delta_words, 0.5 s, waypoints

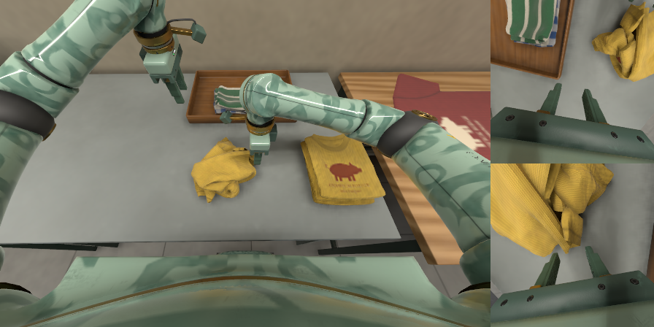R 36 426 281, 1 100 0, 0 0 100, 49. L -177 293 394, 1 100 10, 0 10 -100, 41. Base. Head 0 60. Camera 1271, 0 87 50, 100 0 0

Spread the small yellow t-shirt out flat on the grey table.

R left 5 down 32 tipaway 0 L right 0 B500500500
